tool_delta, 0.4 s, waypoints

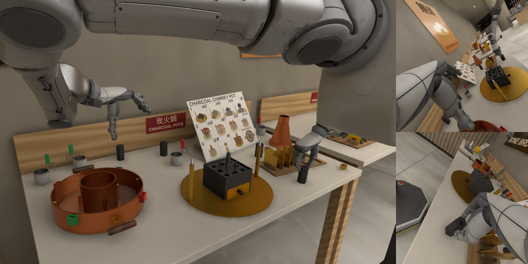R 451 512 1028, 0 100 0, -94 0 -34, 14, tips 15 28 134, 16 70 135, 7 47 76, -11 43 68. L -185 257 776, 25 90 35, -53 43 -73, 104, tips 8 15 130, 25 -117 132, 7 -118 133, -11 -118 129. Base. Camera 577, 1 34 94, 100 -3 0

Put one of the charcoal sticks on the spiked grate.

R500503476500500499486t502525493i504476492m500500496r500501495 L500500500t500500500i500501500 B500500500
